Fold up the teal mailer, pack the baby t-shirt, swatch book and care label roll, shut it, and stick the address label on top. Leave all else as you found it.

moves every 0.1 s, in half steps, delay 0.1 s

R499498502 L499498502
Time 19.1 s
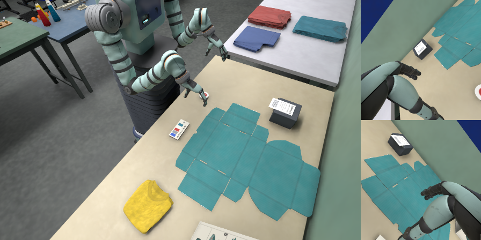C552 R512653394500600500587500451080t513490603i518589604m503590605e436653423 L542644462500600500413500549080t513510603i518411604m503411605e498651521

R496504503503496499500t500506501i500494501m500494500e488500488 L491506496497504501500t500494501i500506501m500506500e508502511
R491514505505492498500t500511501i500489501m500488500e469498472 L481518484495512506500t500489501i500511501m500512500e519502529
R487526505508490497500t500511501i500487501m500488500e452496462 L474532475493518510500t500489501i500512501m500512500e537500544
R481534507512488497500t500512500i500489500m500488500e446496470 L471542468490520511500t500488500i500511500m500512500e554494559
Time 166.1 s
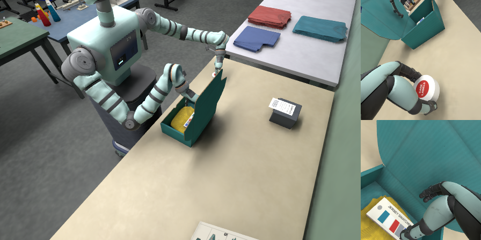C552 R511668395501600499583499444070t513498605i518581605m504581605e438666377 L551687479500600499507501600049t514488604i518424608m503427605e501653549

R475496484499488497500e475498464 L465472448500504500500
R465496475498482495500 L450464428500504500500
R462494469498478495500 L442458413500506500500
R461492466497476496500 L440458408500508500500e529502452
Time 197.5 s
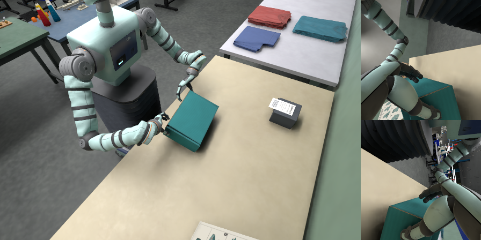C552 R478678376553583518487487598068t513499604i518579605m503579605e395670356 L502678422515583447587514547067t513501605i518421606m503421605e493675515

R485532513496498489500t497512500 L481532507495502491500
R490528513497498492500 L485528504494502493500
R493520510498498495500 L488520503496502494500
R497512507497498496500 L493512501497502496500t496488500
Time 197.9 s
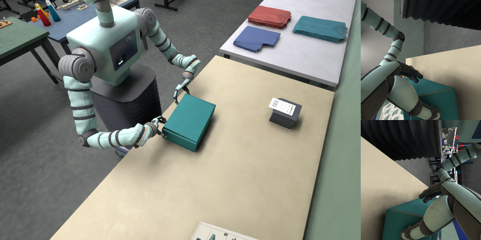C552 R474685378559579516486491599067t513499604i518579605m503579605e389675363 L498685424521580444588509546068t513501604i518421606m503421605e484679518

R496506503 L496506503
R493504497 L498502508
R492500489 L502500514t497489501
R490498484 L509498519
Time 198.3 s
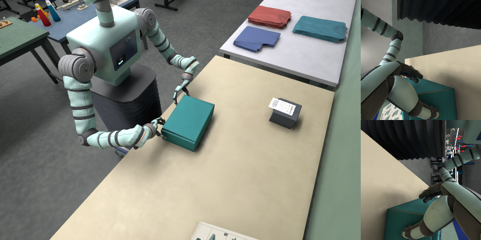C552 R473688377560579515485492599064t512502604i518579605m503579605e387676365 L498688425522579443589508546064t512498604i518421606m503421605e482680520

R489498486t498505500 L507478519501504487500t499495501
R494498493t500498500 L498446514508510468500t501502500e542478500
Rt503492500 L491438505511514457500t502508500
Rt503491500 L491456496513516453500t503509499
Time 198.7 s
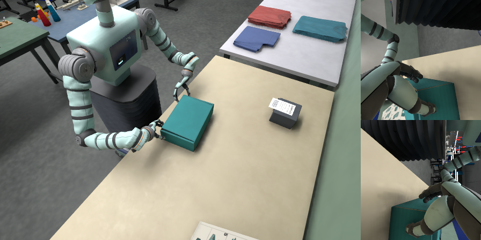C552 R472688374560579515485492599057t510509605i518579605m503579605e386675363 L499682429529577444591497542057t510491605i518421606m503421605e486678522

L484474482513516453500t502507499
R497496501 L474486461513516453500e526486439
L471494453510514460500
L475502459506510474500
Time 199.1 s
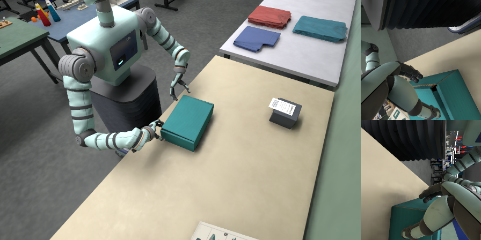C552 R472688374560579515485492599066t512501605i518579605m503579605e386675363 L497676424550568446587460529066t513500604i518421606m503421605e496673513

L483504474504504486500
Rt500499500 L493500492503502495500
L497498501
hold
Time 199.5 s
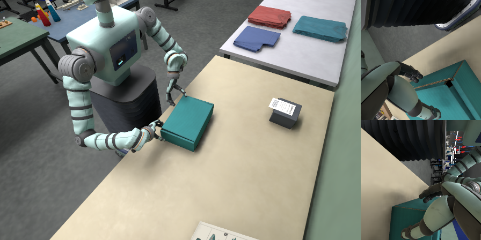C552 R472688374560579515485492599066t512500605i518579605m503579605e386675363 L493676418556563446582447524066t513500604i518421606m503421605e496672505

hold
hold
hold
R501498503 L500496504
hold
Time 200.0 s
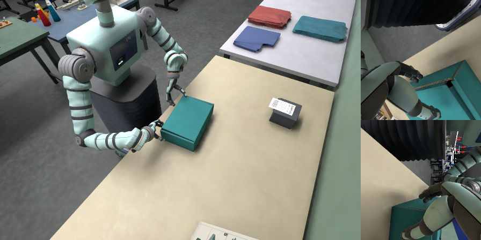C552 R472688374560579515485492599067t512499605i518579605m503579605e386675363 L493677418556563446582448523066t513500604i518421606m503421605e496672505

hold
hold
L494518499495490497500
L491534496490482493500
L494530499494486490500
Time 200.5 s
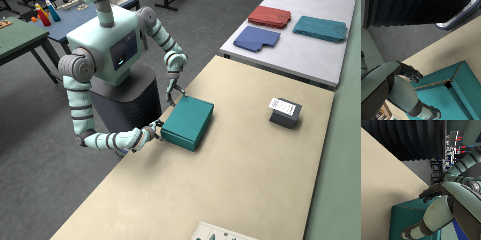C552 R472688374560579515485492599067t512499605i518579605m503579605e386675363 L493678418558562447581448527066t513500604i518421606m503421605e494674506

L497522501498494490500e473516505
L499518502500496491500
L499518502500496491500
L500510500t502499501
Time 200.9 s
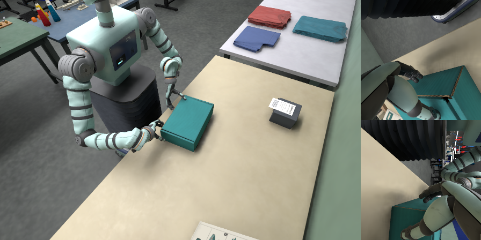C552 R472688374560579515485492599067t512499605i518579605m503579605e386675363 L492684417565557449575444534067t511501604i518421606m503421605e487678508

L499500502501498498500
L499498502t503498501
hold
R497492501t500502500i500498500m500497500 L499496502
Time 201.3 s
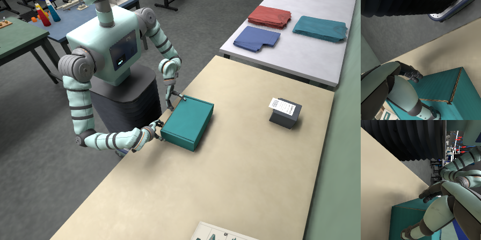C552 R472688374560579515485492599067t512499605i518579605m503579605e386675363 L492686417568554451572440535068t511502604i518421606m503421605e486679508

R492468498t500508500i500492500m500491500 L493480506t503497501
R486440493t500511500i500488500m500488500e496478471 L489458510t502500500i500501499m500503500
R486416493t500511500i500490500m500493500 L488432516t500501500i500507500m500508500
R486408496502502501500t500510500i500495500m500494500 L490420522i500511500m500512500
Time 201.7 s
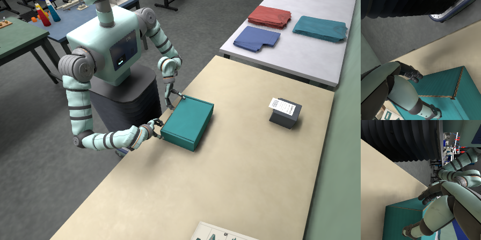C552 R471683374560579515485493599057t512504605i518574605m504573605e385673360 L492683418568554451572441535066t514500605i518421606m503421605e487678507

R485436484506508505500t500510500i500495500m500495500 L497442516501498503500t499498500i500502500m500501500e521486474
R483468470510516511500t500505500i500495500m500495500 L502468510503496504500t500485500i500506500m500501500
R478480457514524518500t500503500i500495500m500495500 L504478506503492504500t499497500i500503500m500504500
R474480448517530521500t500503500i500495500m500495500 L506476507503492504500t500495500i500504500m500505500
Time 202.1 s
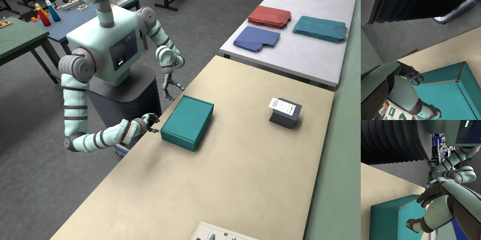C552 R467668369557581514492488599035t512517605i518564606m504564605e383665351 L490670421568556452573442535056t513497605i518429606m503428605e492675502

R473476445517532521500t501504499i500497499m500499499e472472485 L506474510505492504500t500499499i500503500m500505500
R475478446517530521500t501515497i500490498m500496499 L506476510505492504500t500495500i500501500m500501500
R476480451516526518500t500503500i500497500m500499500 L506478507505492504500t500488499i500510499m500506499
R479482459512522517500t501508498i500494499m500496500 L506482507505494504500t500499500i500501500m500501500e519484489
